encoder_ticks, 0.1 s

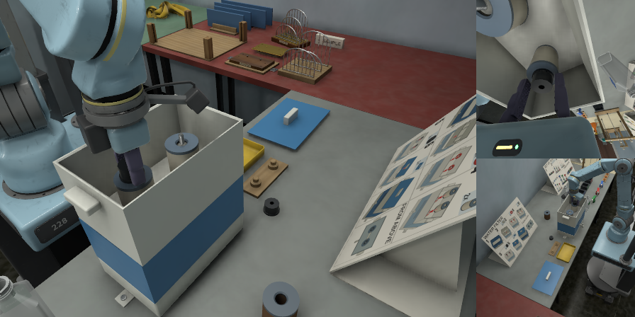R joints 17 11 21 119 -22 60 94, 445 5 234, 0 -1 -100, 97 -24 0, 41. Torso joints 456. Camera 756 -162 516, -50 60 -63, 78 63 -2
2244,2171,2283,3400,1803,2731,3122,41,456

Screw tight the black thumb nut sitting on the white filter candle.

2261,2173,2314,3400,1798,2732,2913,41,456
